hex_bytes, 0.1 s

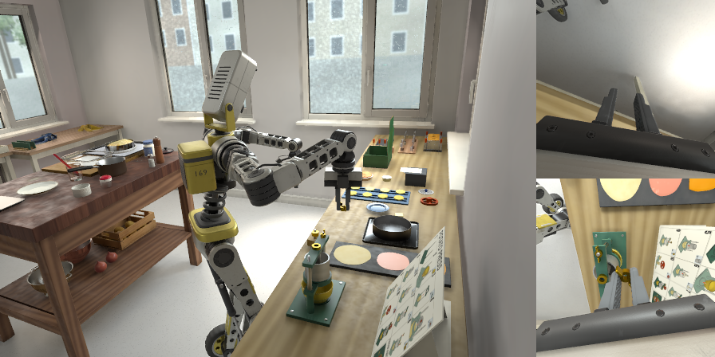R 202 487 1037, 0 100 0, 98 0 -20, 16. L 101 680 1737, 0 100 0, 18 0 98, 28. Base. Camera 807, -2 35 94, 100 6 0

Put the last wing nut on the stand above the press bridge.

800800800800800800FFF8008057FB800800800BF470C80076F
